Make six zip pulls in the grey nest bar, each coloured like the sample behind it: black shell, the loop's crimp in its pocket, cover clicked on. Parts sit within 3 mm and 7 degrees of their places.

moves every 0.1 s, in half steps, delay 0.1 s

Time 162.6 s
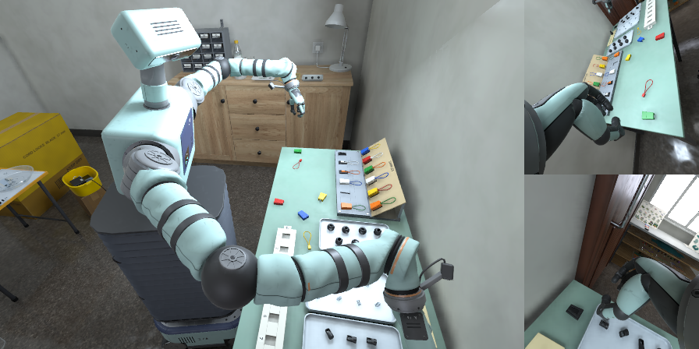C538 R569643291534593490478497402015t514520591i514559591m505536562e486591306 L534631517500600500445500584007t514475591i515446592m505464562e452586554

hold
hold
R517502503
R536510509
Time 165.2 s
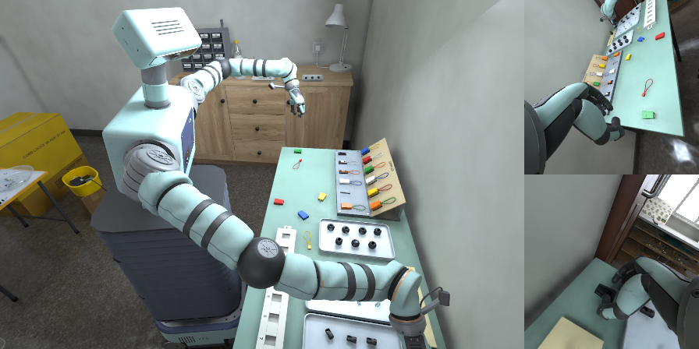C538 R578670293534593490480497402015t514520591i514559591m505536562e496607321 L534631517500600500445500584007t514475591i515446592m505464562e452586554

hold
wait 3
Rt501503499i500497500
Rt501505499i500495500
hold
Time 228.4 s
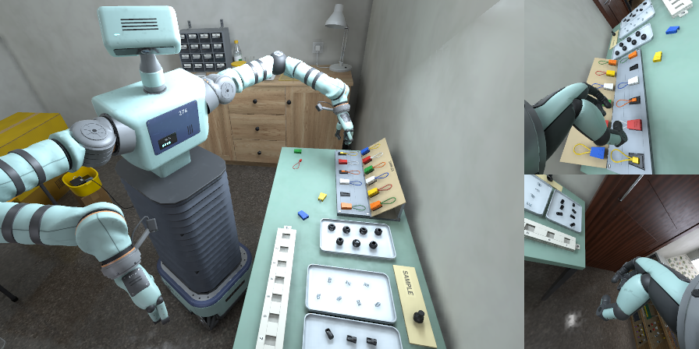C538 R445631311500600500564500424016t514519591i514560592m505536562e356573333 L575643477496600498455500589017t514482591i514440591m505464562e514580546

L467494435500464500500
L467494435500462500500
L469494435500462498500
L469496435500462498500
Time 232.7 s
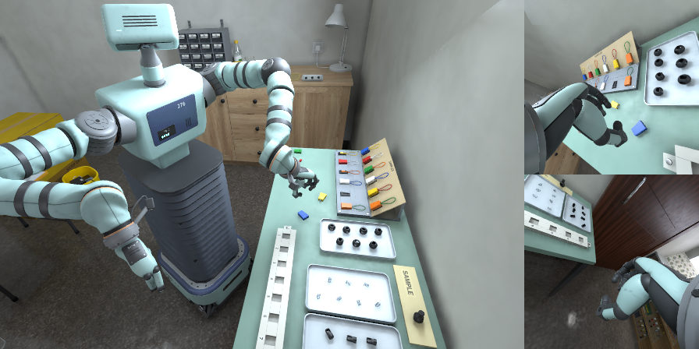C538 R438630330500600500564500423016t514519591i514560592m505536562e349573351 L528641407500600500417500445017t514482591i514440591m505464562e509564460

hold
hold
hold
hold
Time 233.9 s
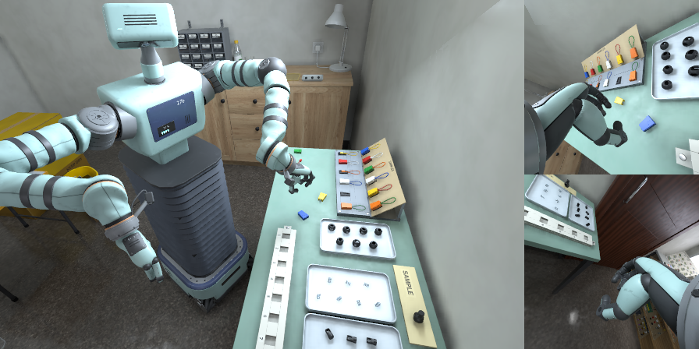C538 R436631333500600500563501423016t514519591i514560592m505536562e347573356 L526642410500600500417500445017t514482591i514440591m505464562e507565464

L499550504
L500556502
L500552502
L498542502
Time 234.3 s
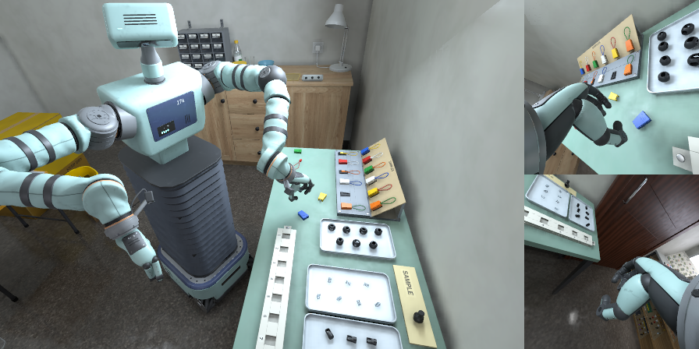C538 R436631333500600500563500423016t514519591i514560592m505536562e347573356 L526653410500600500417500445017t514482591i514440591m505464562e507572462

L498530502
L498518502
L499508504
hold
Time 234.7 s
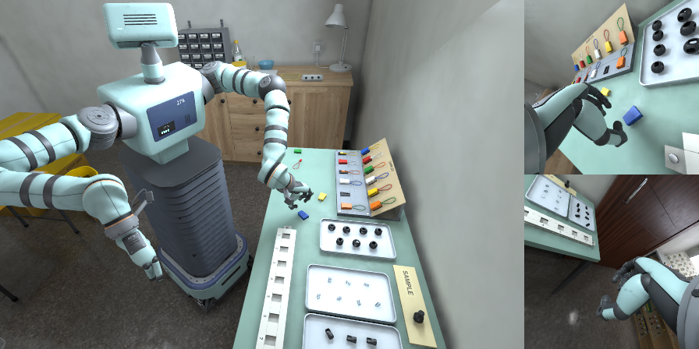C538 R436631333500600500563500423016t514519591i514560592m505536562e347573356 L526661410500600500417500445017t514482591i514440591m505464562e506578461

hold
hold
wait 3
L506510499
L511524494
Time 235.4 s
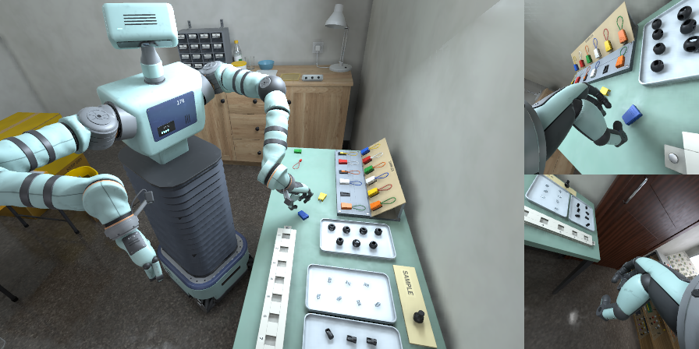C538 R436631333500600500563500423016t514519591i514560592m505536562e347573356 L526661410500600500416500445017t514482591i514440591m505464562e507578461

L511528494
L507526497
L502524500
L500518502
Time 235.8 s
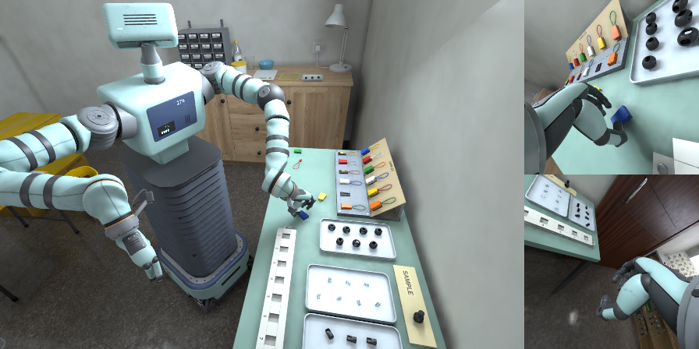C538 R436631333500600500563500423016t514519591i514560592m505536562e347573356 L528668408500600500417500445017t514482591i514440591m505464562e505585460

L499512504
L498506502
L498502502
hold
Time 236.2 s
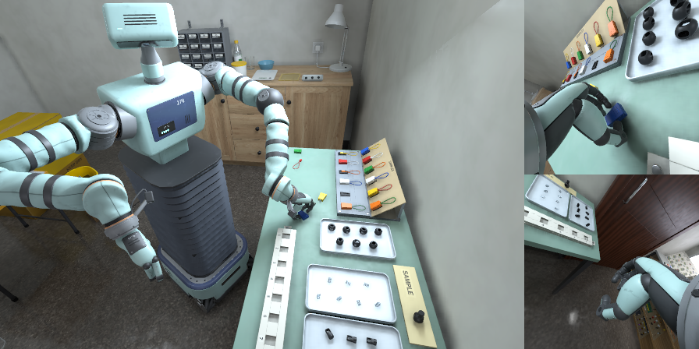C538 R436631333500600500563500423016t514519591i514560592m505536562e347573356 L528671408500600500416500445017t514482591i514440591m505464562e504588459

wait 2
Lt500495500i500505501
hold
Li500505500
Lt500497500i501506500
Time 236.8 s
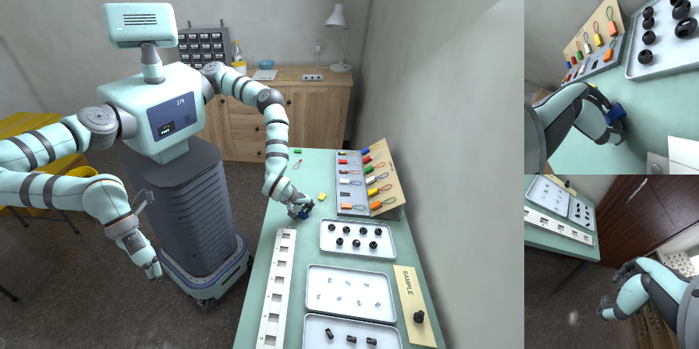C538 R436631333500600500563500423016t514519591i514560592m505536562e347573356 L528671408500600500416500445012t514479591i514443592m505464562e504588459

Li501506500
Lt500501499i500502499
Lt501497497i501505496m500500499
Lt501491496i502508495m500500497
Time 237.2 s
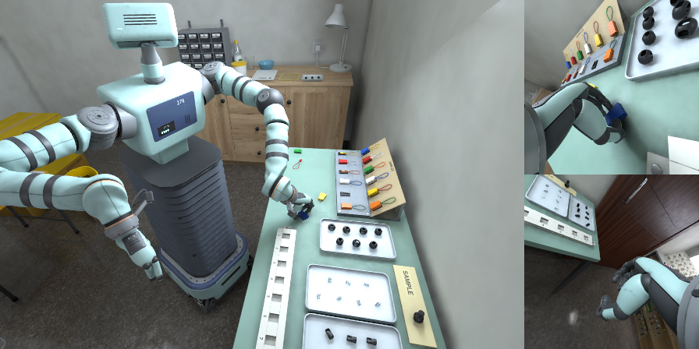C538 R436631333500600500563500423016t514519591i514560592m505536562e347573356 L528671408500600500416500445010t514478591i515447593m505464562e504588459

Lt501490496
Lt501489496i502510495m500500497
Li501511495m500500497
hold
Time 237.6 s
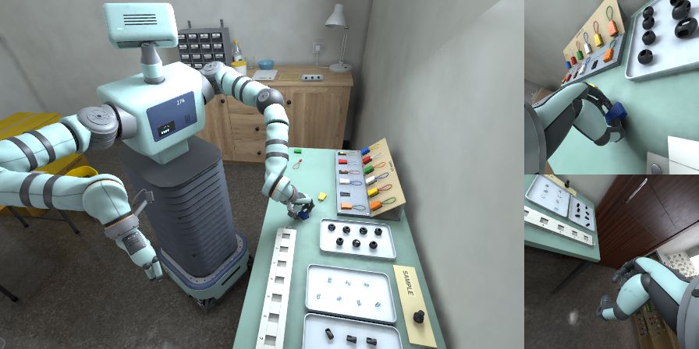C538 R436631333500600500563500423016t514519591i514560592m505536562e347573356 L528671408500600500417500445008t515476590i516447591m505464559e504588459

Lm500500497
L500482502
L500458502
L499448504498508500500m500499498
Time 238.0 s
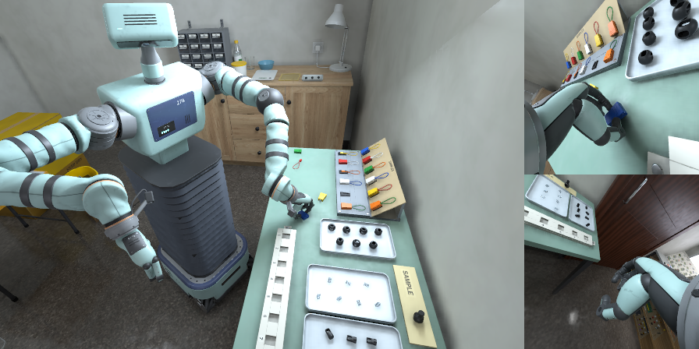C538 R436631333500600500563500423016t514519591i514560592m505536562e347573356 L528670408500600500416500445008t515476590i515448592m505464555e505587459

L499452504498520500500
L501464504500530500500
L500474502500534498500
L500480502498536498500
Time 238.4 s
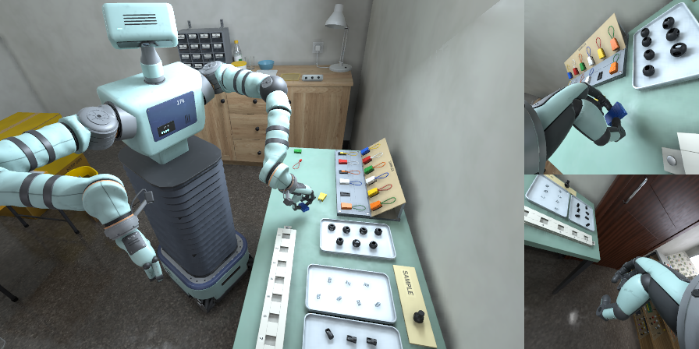C538 R436631333500600500563500423016t514519591i514560592m505536562e347573356 L528661408500600499410500457008t515476590i515448592m505463554e508578463

L500480502498538500500
L499480504498538500500
L499482504496538501500
L499482504496538501500
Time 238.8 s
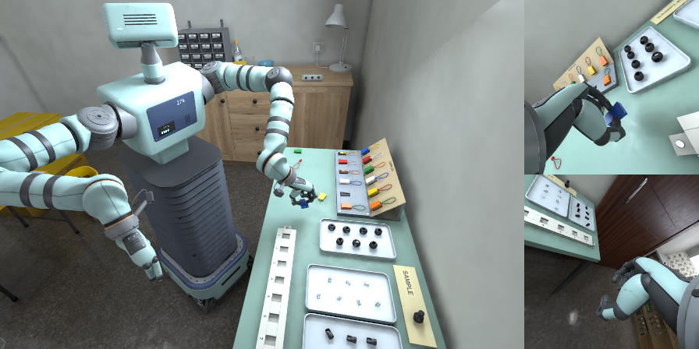C538 R436631333500600500563500423016t514519591i514560592m505536562e347573356 L528657408500600498401500484008t515476590i515448592m505463554e513574469

L501482504498538500500
L500482502498538500500
L500482502498538500500
L499480504498538500500e514488530
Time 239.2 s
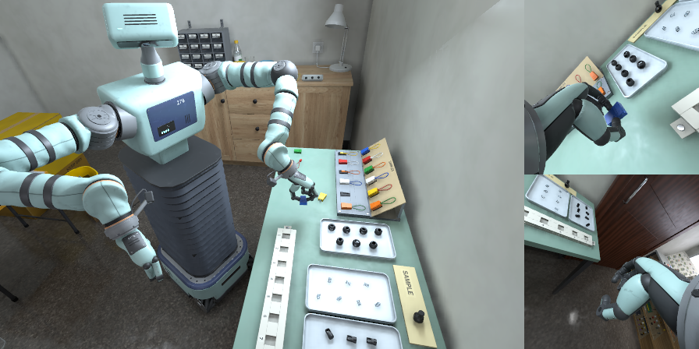C538 R436631333500600500563500423016t514519591i514560592m505536562e347573356 L528653408499600496401500514008t515476590i515448592m505463554e518571477

L499480504496536501500e515490534
L501480504496536501500
L503482506498538500500
L503482506498538502500
